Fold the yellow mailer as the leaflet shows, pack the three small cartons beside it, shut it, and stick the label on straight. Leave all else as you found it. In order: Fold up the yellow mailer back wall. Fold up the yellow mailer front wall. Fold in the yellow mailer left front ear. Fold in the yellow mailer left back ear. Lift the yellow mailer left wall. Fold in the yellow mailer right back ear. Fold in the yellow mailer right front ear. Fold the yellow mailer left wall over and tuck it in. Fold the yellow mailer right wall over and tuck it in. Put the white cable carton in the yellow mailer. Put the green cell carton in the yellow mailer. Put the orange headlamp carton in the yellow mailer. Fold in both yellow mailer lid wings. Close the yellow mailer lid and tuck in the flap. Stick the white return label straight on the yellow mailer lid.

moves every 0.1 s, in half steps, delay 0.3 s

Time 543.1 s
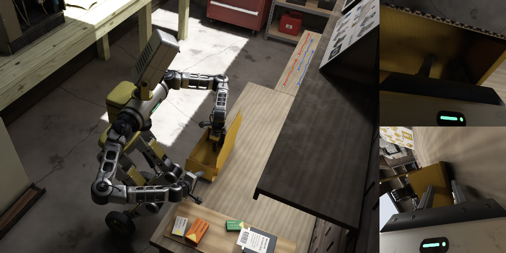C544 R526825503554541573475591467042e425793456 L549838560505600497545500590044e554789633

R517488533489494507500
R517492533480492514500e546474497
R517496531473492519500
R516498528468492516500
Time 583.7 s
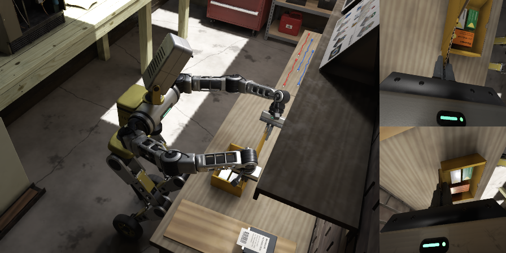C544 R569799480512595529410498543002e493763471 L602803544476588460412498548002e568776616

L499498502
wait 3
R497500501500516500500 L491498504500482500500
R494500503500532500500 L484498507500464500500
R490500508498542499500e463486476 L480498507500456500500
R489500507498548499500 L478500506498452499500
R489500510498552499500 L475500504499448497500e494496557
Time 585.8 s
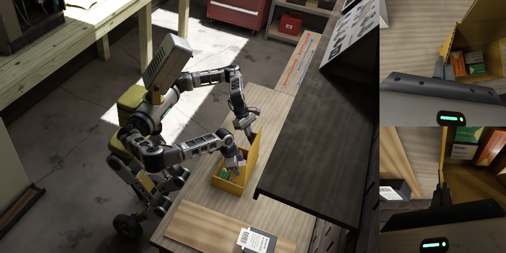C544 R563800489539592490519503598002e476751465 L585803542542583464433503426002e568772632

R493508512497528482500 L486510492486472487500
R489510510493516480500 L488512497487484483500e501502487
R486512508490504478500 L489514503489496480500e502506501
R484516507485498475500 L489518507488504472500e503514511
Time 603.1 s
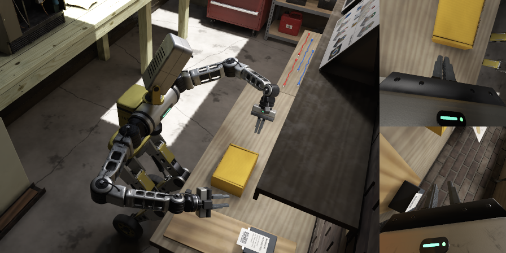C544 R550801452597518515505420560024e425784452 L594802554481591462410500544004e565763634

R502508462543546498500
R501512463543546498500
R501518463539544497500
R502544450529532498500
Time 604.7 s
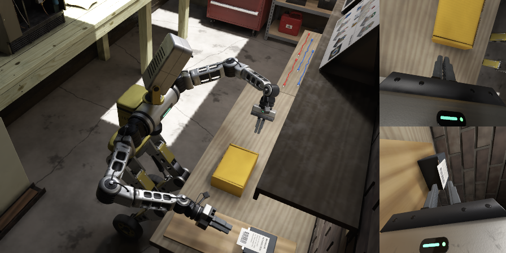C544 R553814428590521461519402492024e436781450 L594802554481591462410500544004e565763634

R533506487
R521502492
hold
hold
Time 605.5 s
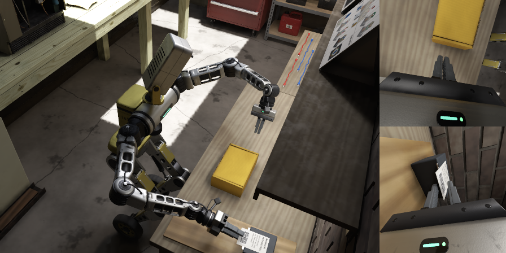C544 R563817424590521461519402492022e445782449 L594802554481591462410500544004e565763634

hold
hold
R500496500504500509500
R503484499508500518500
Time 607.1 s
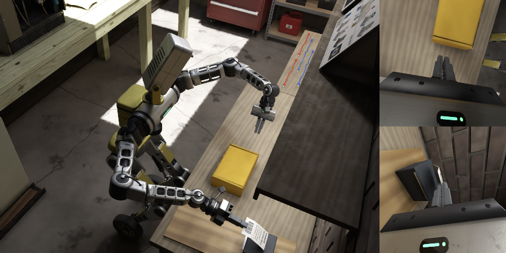C544 R566799429588526461524403490000e447773450 L594802554481591462410500544004e565763634

R514502606505502515500e550464518
R505504607501502505500e540476514
R499504608
R497504607500502500500
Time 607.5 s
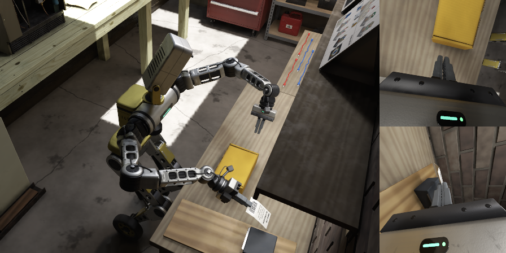C544 R572798453583540462537409483000e458763453 L594802554481591462410500544004e565763634

R493508607499502497500
R487508606499502495500e557488526
R477514602495502493500e561488531
R471516601494500487500
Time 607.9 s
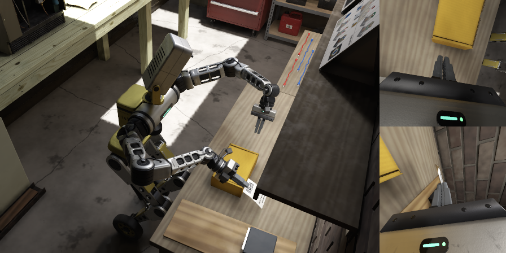C544 R571799477583540461536408483000e469760457 L594802554481591462410500544004e565763634

R466520598495500485500
R464520597492502486500
R466518598492502486500e589502570
R467518592495500485500e583502579
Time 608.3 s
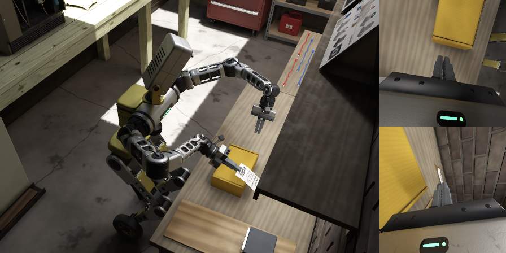C544 R565802500586531459528405486000e483760464 L594802554481591462410500544004e565763634

R479512555496500491500
R493504517
hold
hold
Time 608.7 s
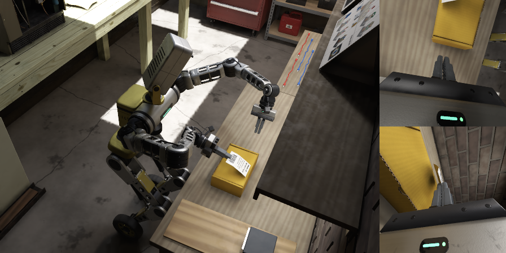C544 R558806518588521457519402491000e499761478 L594802554481591462410500544004e565763634

hold
hold
hold
R503512499 L487506471
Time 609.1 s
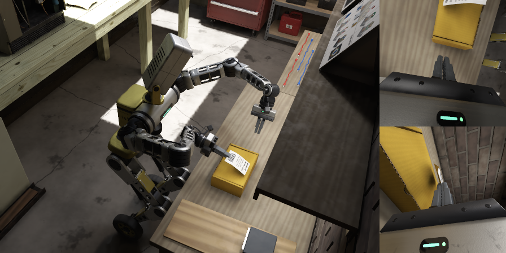C544 R558806518588521457519402491000e499761478 L594802554481591462410500544004e565763634

R504524500500502500500 L473512440
R500528500 L468514428
R496526502 L469514431
R494526503 L468512432
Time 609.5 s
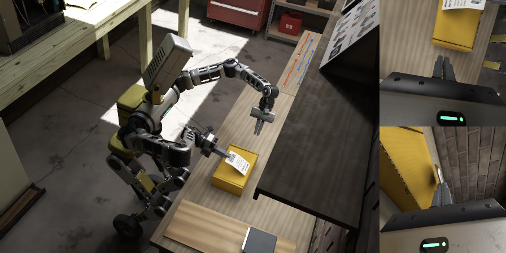C544 R558808518587521456519402490000e501763479 L591803547481591462410500544004e566763630

R494524503 L470512432
R496516502 L470514432e495496446
L469514431
L469512431
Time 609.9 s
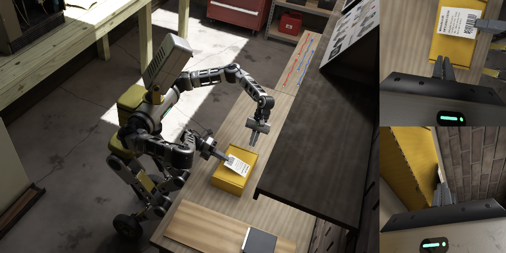C544 R557814518587521456519402490000e502766480 L585806534481591463410500544004e566763622

L468514432
L469514431
L470516436498502499500
L483528462
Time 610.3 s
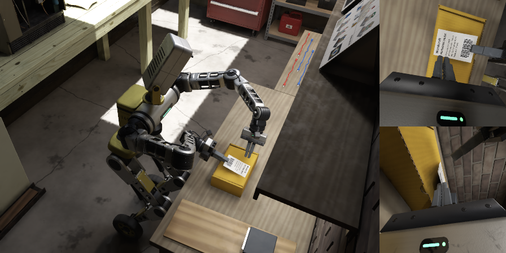C544 R557815519587521456519402490000e503768480 L578809519481591463410499544004e565763609

L495540488
L502540501
L502532501
L500518500
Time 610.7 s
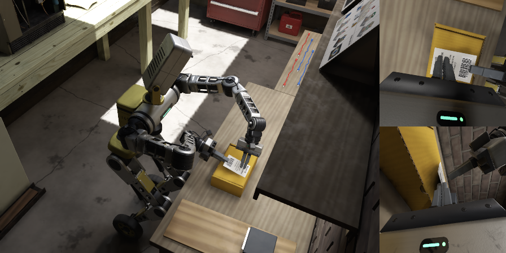C544 R557815519587521456519402490000e503768480 L573816508481591462411500545004e562767597

hold
hold
R500500500500500500510 L500508500502500501500
hold
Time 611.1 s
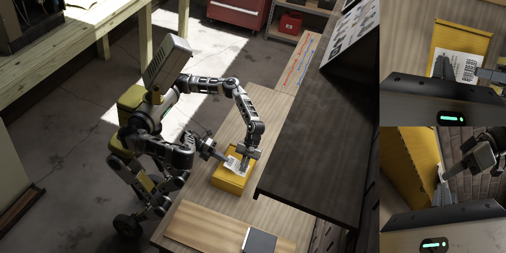C544 R557815519587521456519402491000e503767480 L573819508481590462411501545004e563769598

hold
hold
R488500505
R468498516
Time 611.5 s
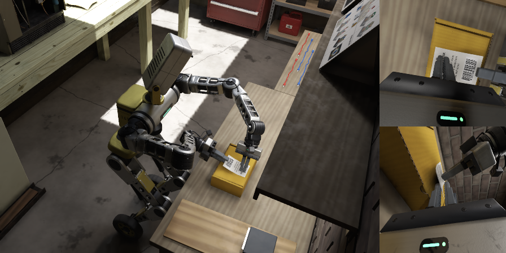C544 R557815519587521456519402491010e503768480 L573819508481590462411500545004e563769598

R463474515502498504514e496482502 L502500501500500500525
R483432502506498510500e467450478 L502484501
R500420477507496520529e431438448 L486472508
R503438455511490529500 L459474518
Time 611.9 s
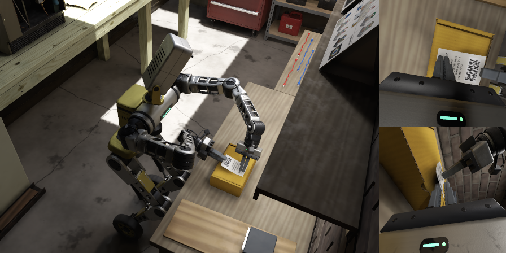C544 R553814520587521456519402490015e504768481 L573819508481590462411500545004e563769598

R498452443513484533529 L445488526
R496460435513482533500 L443504529e505478540
R497462431513482533529 L459514522
R497462431513482533500 L481518509
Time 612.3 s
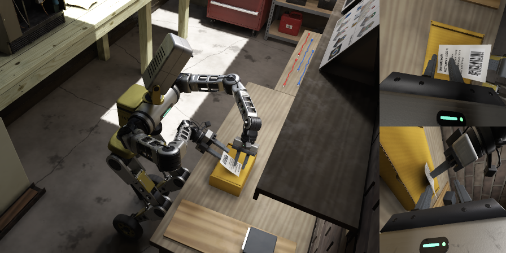C544 R552798512583543465540410485081e482756466 L566814511481590462411500545028e564764603

R498470448509486524500 L496522502
R500488477505492512500 L500522500
L500516500
hold
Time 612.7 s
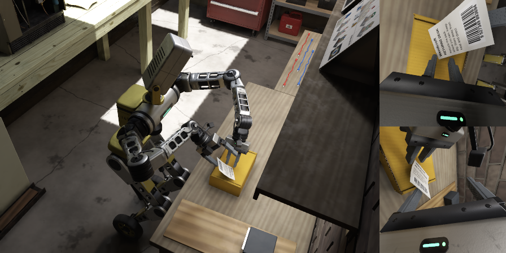C544 R551790498575563479561422484110e461756456 L560818514481590462411500545028e564763607

R500502500
hold
hold
L503474506
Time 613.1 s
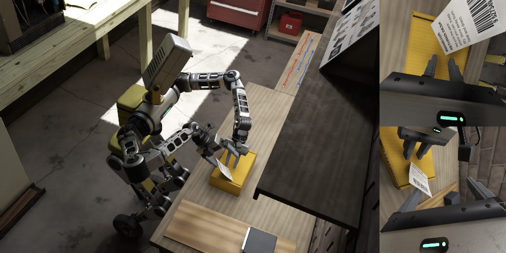C544 R551790497574565481563424484110e461756456 L560819514481590462411500545028e565764607

L510442515502500501522
L526432538
L540444563500500500540
L549450575500500500540
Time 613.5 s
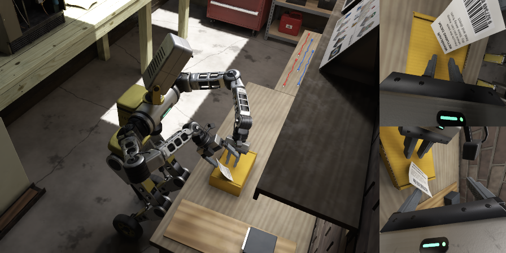C544 R551790497574565481563424484110e461756456 L561813516481590462411500545028e564761609

L549454578500500500540
L549454578500500500525e496486558
L549456578502500501540
L552456577
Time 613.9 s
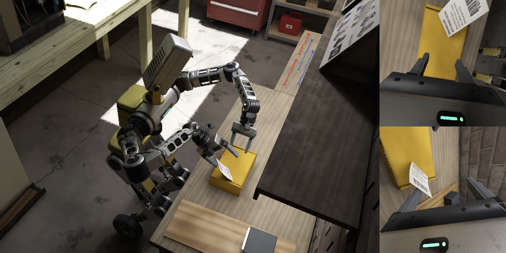C544 R551790497574565481562424484110e461756456 L570803529481590462411500545068e565759619

L548460572
L528474544
L508492514
hold
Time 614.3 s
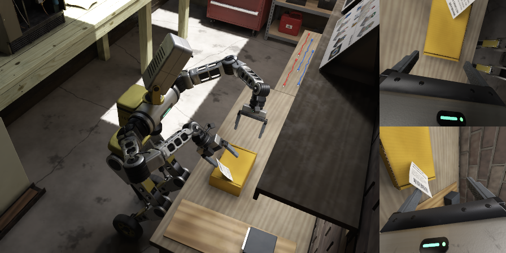C544 R551790497574565481562424484110e461756456 L582792548481590462410500545110e563757633

hold
hold
hold
hold
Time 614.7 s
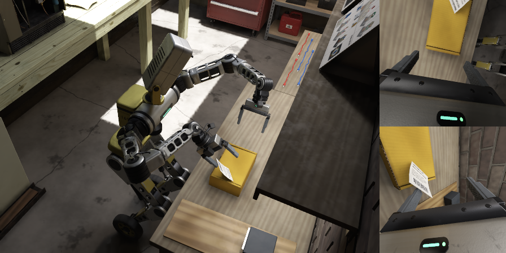C544 R551790497574565481562424484110e461756456 L583791550481591462411500545110e563757634

L499502497
hold
hold
hold
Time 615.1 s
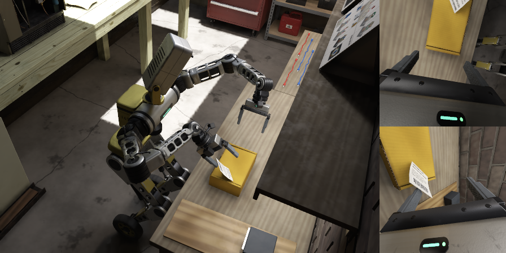C544 R551790497574565481562424484110e461756456 L583791550481591462411500545110e563757634

R499504502500496500500
R498508503499490502492
R495510504501486503500
R494512506501484503485
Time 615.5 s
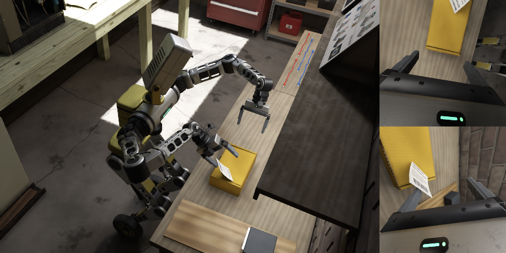C544 R551790498574565481563424485110e460757456 L583791550481591462410500545110e563757634

R494516506500482504500
R493518508501480505483
R491518507501480505500
R491516504500480504483
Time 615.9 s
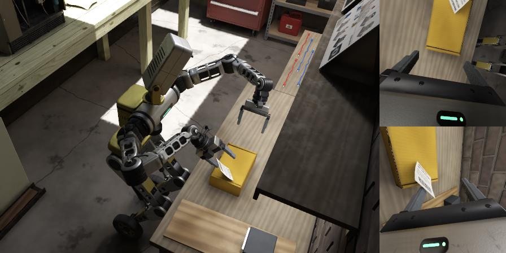C544 R550793499574566490566425493088e457760454 L583791550481591462411500545110e563757634

R492516502500480504500
R492516502500480504484e481506496
R490514501500482504500e483506497
R492512502500484504487
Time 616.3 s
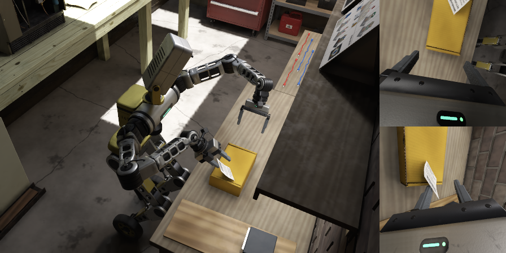C544 R548797500572569502569428503054e453763453 L583791550481591462411500545110e563757634

R494510499501486503500
R496506500501488503500
R497504501
hold
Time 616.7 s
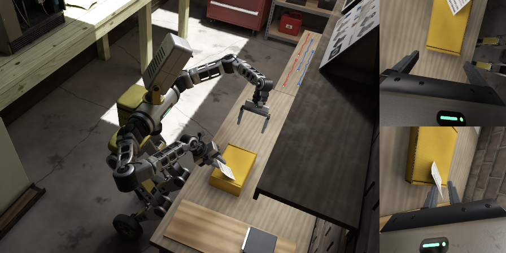C544 R547800500569571511570430512025e450765452 L583791550481591462410500545110e563757634

hold
R500500500500500500491
hold
hold
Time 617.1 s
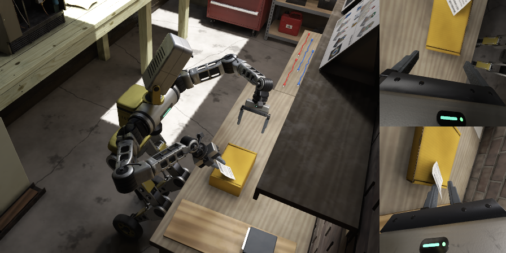C544 R546800500568572513571431514025e450766452 L583791550481591462410500545110e563757634

hold
hold
hold
hold
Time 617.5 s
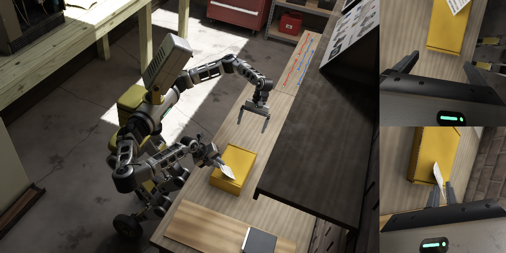C544 R546800500568572513571431514016e450766452 L583791550481591462410500545110e563757634

hold
hold
hold
R500500500500500500484
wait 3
